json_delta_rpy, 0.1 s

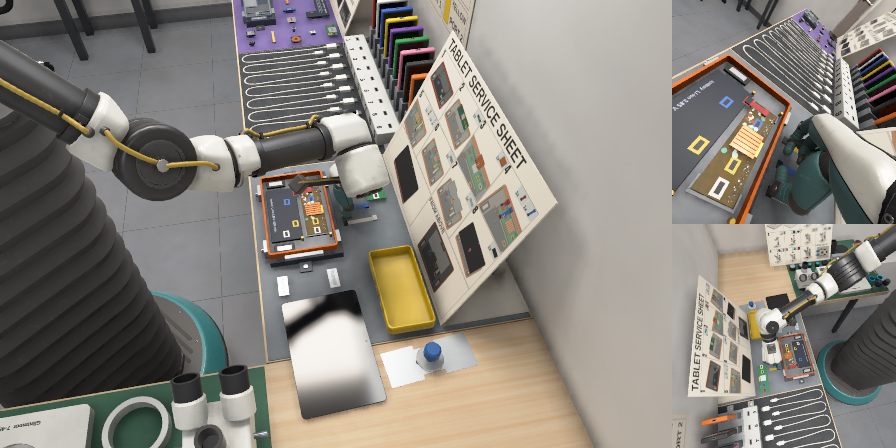R 464 -402 769, 1 0 -100, 64 77 1, 8, tips 17 31 106, 18 63 109, 7 45 63, -10 42 56, -22 42 51. Base. Camera -60 -851 1541, 48 43 -77, 65 -76 -2

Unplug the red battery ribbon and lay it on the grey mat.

{"arm": {"position": {"x": -2.0, "y": 6.1, "z": 10.5}, "index": {"index_x": 0.5, "index_y": -0.2, "index_z": -1.0}, "middle": {"middle_x": 0.0, "middle_y": 0.0, "middle_z": 3.0}, "ring": {"ring_x": 0.0, "ring_y": 0.0, "ring_z": 2.0}, "little": {"little_x": 0.0, "little_y": 0.0, "little_z": 1.0}}}
